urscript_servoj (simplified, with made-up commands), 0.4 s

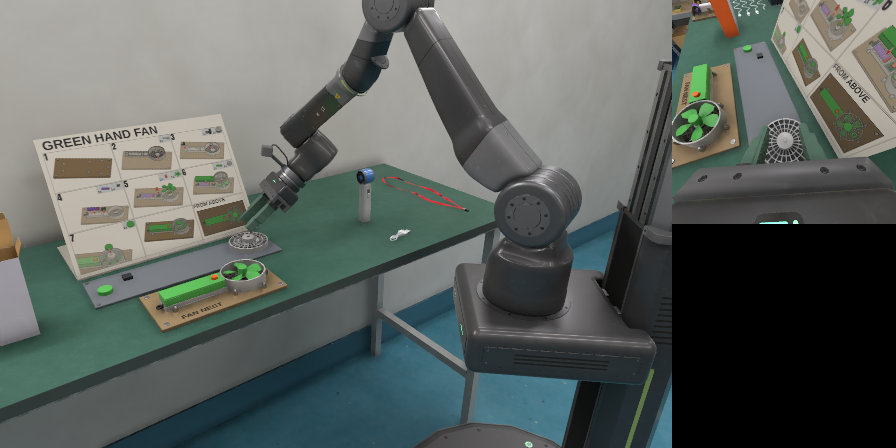R joints 30 49 80 69 43 71, 633 -191 865, 66 36 -66, 48 -88 1, 42. Torso joints 429. Base. Camera 312 840 1335, 11 -91 -41, -99 -12 0
servoj([0.5197, 0.8615, 1.3981, 1.1963, 0.7579, 1.2459])
rq_move(157)
set_torso([0.429])
set_base([0.000, 0.000, 0.0000])

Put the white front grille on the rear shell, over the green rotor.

servoj([0.5151, 0.9058, 1.3930, 1.2275, 0.7353, 1.2106])
set_base([0.000, 0.000, -0.0003])
